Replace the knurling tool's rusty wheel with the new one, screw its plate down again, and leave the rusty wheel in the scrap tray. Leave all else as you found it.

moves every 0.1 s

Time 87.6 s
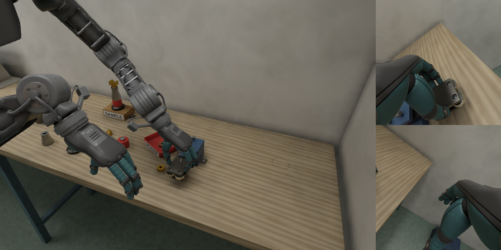C534 R463598344499600500592501460096t515488623i521606624m504606625r487607622e361584324 L496632391500600500407500537047t514485624i524423625m506423625r490457556e429571479

Le477517486
hold
hold
hold
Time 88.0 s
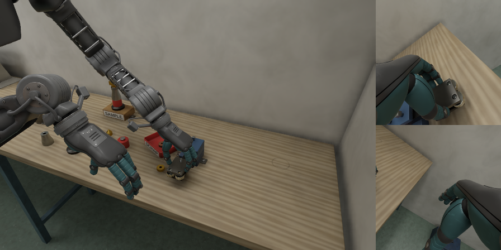C534 R463598344499600500592501460096t515488623i521606624m504606625r487607622e361584324 L495632391500600500407500537047t514485624i524423625m506423625r490457556e423576476

L500500500t501489499i499506500m500505499
Lt500497500i500502500m500502500
Lt500501500i500499500m500499500
Lt500503500i500496500m500496500
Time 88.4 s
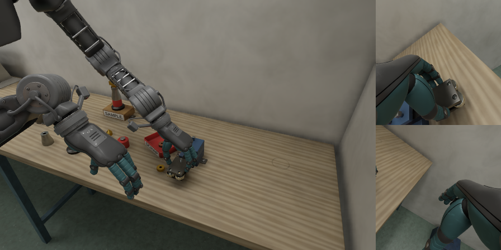C534 R463598344500600500592501460096t515488623i521606624m504606625r487607622e361584324 L496632391500600500407500537049t514487625i524423626m506422626r490457556e423576476

Lt500505500i500494500m500494500
Lt501507500i500492500m500493500r500502505
Lt501504500i500495500r500503506
Lt501501500r500502506
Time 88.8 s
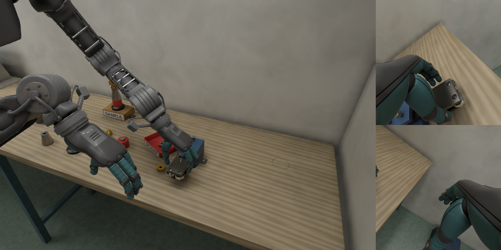C534 R463598344499600500592501460096t515488623i521606624m504606625r487607622e361584324 L495632391500600500407500537063t515493625i524415626m506415626r490459560e423576476

L500498500t500492500i500507500m500508500r500500506
L500490500t500488500i500511500m500512500
L500481500500499500500t500489500i500511500m500511500
L498477501500496500500t500497499i500501499m500502499
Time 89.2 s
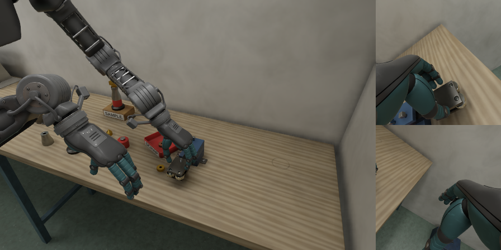C534 R463598344499600500592501460096t515488623i521606624m504606625r487607622e361584324 L496628391500600500407500537043t515483625i524425626m506425626r490459566e423575477

L494478503500491500500t501492499i499504499m500504499r500500498
L485485508500482500500t500500499i500503500m500502500r500501500
L477493513500473500500t500495500i500506500m500505500r500500499
L470503516500466501500t500501500i500499500m501500500r500500501
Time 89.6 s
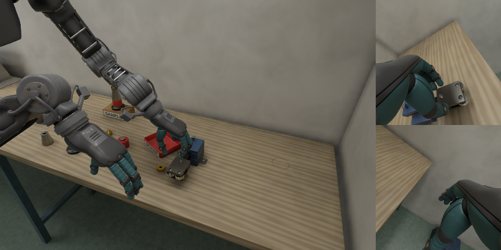C534 R463598344499600500592501460096t515488623i521606624m504606625r487607622e361584324 L490621394500600500401500515035t515479624i524428625m506428625r490460565e417578475

L469511517500462500500t500500501i500499500m500499500
L474519514501463500500
L480525511501466500500
L489525506500472500500
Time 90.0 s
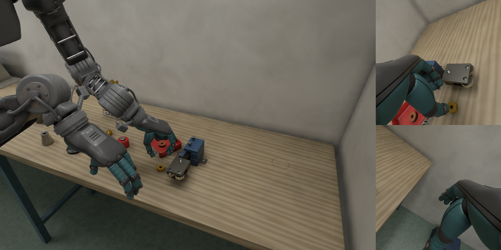C534 R463598344499600500592501460096t515488623i521606624m504606625r487607622e361584324 L480628400500600500406500465036t515479625i524427625m506428625r490460566e404584466

L495520503500480500500e493504479
L499511501501489500500e500502488
hold
hold
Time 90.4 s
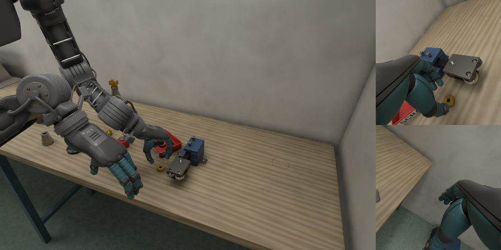C534 R463598344499600500592501460096t515488623i521606624m504606625r487607622e361584324 L479633401500600500415500447036t515479625i524427625m506428625r490460566e402585461

hold
L501508500
L502516501
L501523501
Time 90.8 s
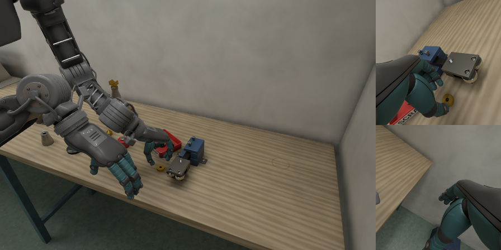C534 R463598344499600500592501460096t515488623i521606624m504606625r487607622e361584324 L479636401500600501415500448036t515479625i524427625m506428625r490460566e402585461

L500523500
L499521499
L500515500t500494500i500505500m500505500
L500508500
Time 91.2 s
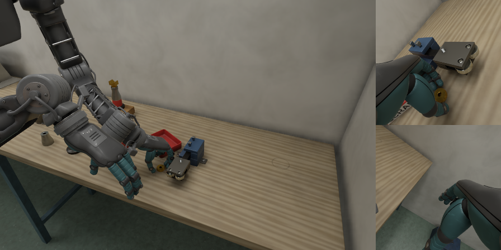C534 R463598344499600500592501460096t515488623i521606624m504606625r487607622e361584324 L479644401500600501415500448034t515478625i524429625m506429625r490460566e401585460

Lt500494500i500505500m500505500
Lt501493499i500505500m500505500
L500502502500500500500t501496499i500501500m500501500
Lt501492498i500502499m500502499r500500499
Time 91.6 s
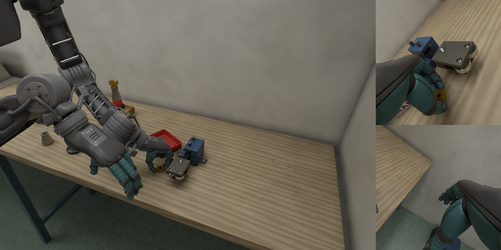C534 R463598344499600500592501460096t515488623i521606624m504606625r487607622e361584324 L479644401500600500415500448025t514475625i524435625m506434625r490460566e401585459

Lt501487497i499504499m500504498r500500497
L500502501t502484496i499506499m500507498
Li499506499r500500497
Lt501487497r500500497
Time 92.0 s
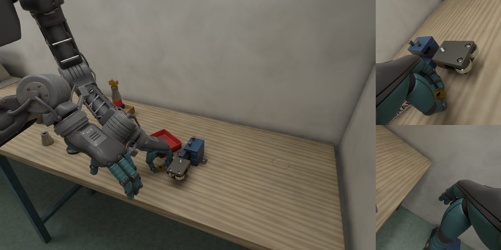C534 R463598344499600500592501460096t515488623i521606624m504606625r487607622e361584324 L479645401500600500415500448021t515472624i523436625m506435625r490460563e401585460

hold
Lt501486497r500500497
hold
L500500501r500499497
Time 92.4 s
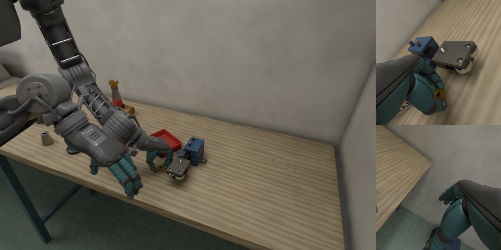C534 R463598344499600500592501460096t515488623i521606624m504606625r487607622e361584324 L479645401500600500415500448021t515471624i523436625m506435625r490460559e401585460

L500494501500498500500
L500484501500496500500e504500499
L502473499500490500500t501487496m500507497r500499499e513499498
L506466498500484500500e517499490
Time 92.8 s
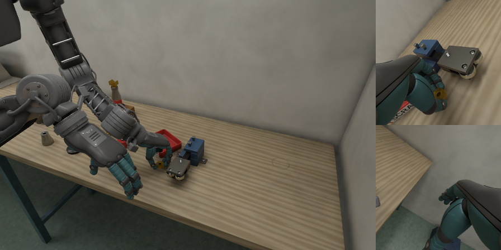C534 R463598344499600500592501460096t515488623i521606624m504606625r487607622e361584324 L479639401500600500418500442021t515471624i523436625m506435625r490458557e403585459

L511464496500480500500e517500478
L516466494500480501500r500499499
L522472494500481501500
L526479493501482500500
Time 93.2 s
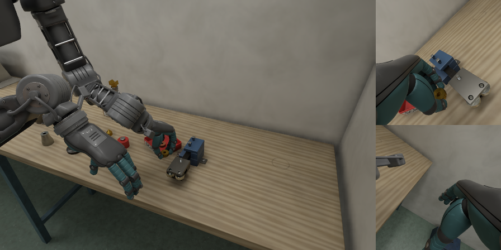C534 R463598344499600500592501460096t515488623i521606624m504606625r487607622e361584324 L485625399500600499437499422021t515471624i523436625m506435625r490457556e410585449

L528489492501483500500
L527497492500484500500
L522504494500487500500
L514507496500490500500
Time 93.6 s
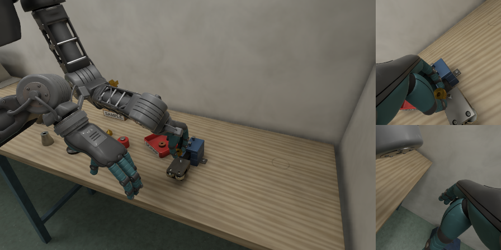C534 R463598344500600500592501460096t515488623i521606624m504606625r487607622e361584324 L496623396500600500456500410021t515471624i523436625m506435625r490457556e419582436

L506506498
hold
hold
hold
L501500500
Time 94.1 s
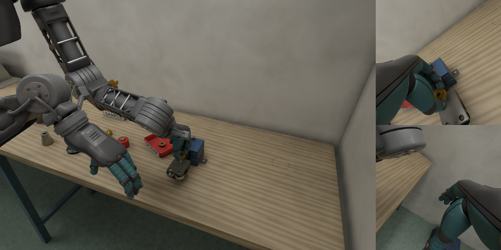C534 R463598344499600500592501460096t515488623i521606624m504606625r487607622e361584324 L497625395500600500460500408021t515471624i523436625m506435625r490457556e420581433

L501501500
hold
L500503499
L500505499
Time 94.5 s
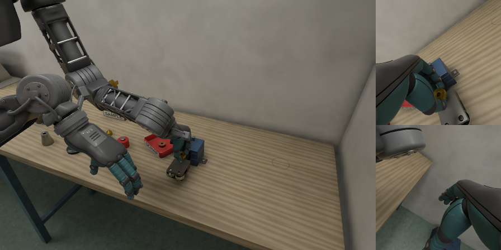C534 R463598344499600500592501460096t515488623i521606624m504606625r487607622e361584324 L497625395500600500460500408021t515471624i523436625m506435625r490457556e420581433

L500506500
L500506501
L500505501
hold
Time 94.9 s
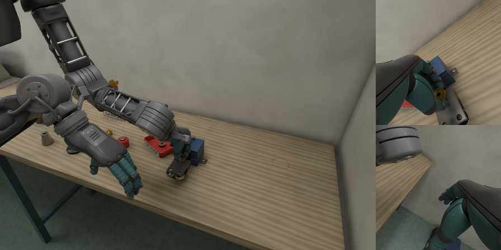C534 R463598344499600500592501460096t515488623i521606624m504606625r487607622e361584324 L497628395500600500460500408021t515471624i523436625m506435625r490457556e420581433

Lt500490497i500505498m499506498
Lt500492498i500504499m499505498
hold
Li499503499
hold
L501499499
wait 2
L501499499500504500500t501490498i500505499m501506498
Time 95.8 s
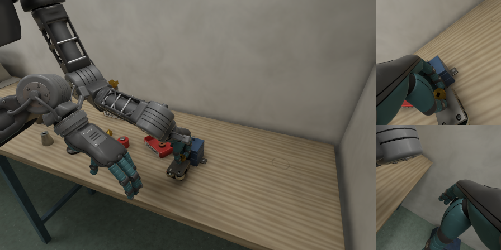C534 R463598344499600500592501460096t515488623i521606624m504606625r487607622e361584324 L497628395500600500460500408021t514471624i524436625m505434625r490457556e420581433

L501499499500524499500t502486496i499506498m500508497e495505527
L500499500500547499500t502485496i499507498m500509497
L499499501500561500500t502485496m500511497
L499499501500563500500m500509497e497496573
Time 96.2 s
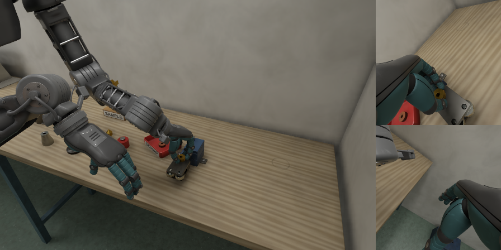C534 R463598344499600500592501460096t515488623i521606624m504606625r487607622e361584324 L497628395500600500419500442019t516471624i524438624m506435625r490457556e417583450

L499499500500564500500t500485496
L499499501500564500500t499487496i499504499m500507497
L499500501500564500500t498488497m500506498e523468565
L499500501499562500500t498490497i500503499
